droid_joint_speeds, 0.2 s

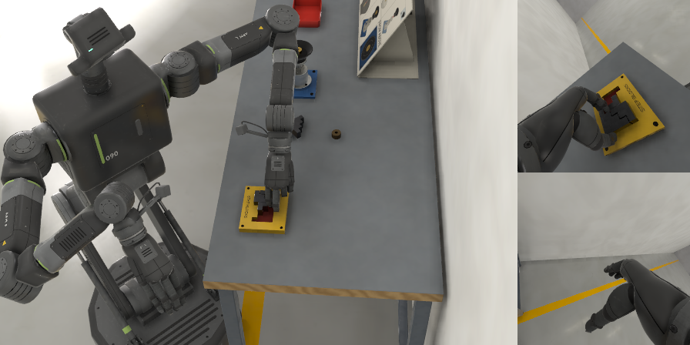R joints 83 35 -51 107 -124 106 -126, 511 -156 244, 0 0 -100, 100 0 0, 96, tips 15 -12 123, 21 106 124, 4 106 125, -13 107 122, -28 104 102. L joints 86 90 -100 133 78 -40 1, 334 277 36, 0 -1 -100, -73 69 0, 47, tips 16 -13 124, 24 -68 126, 6 -82 126, -10 -43 56, -22 -42 51. Torso joints 279. Base. Camera 1375 -462 1552, -56 37 -74, 62 78 -7

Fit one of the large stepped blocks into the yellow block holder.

[0.00, 0.00, 0.00, 0.00, 0.00, 0.00, 0.00, 0.00, 0.000, 0.000, 0.000, 0.000, 0.000, 0.000, 0.000, 0.000, 0.000, 0.000, 0.000, 0.000, 0.000, 0.000, 0.000, 0.21, 0.09, 0.31, 0.10, 0.41, -0.38, -0.08, 0.44, 0.000, 0.023, -0.002, 0.000, -0.032, -0.002, 0.000, -0.024, -0.002, 0.001, -0.001, 0.007, 0.002, 0.005, 0.008, 0.000, 0.000, 0.000, 0.00]
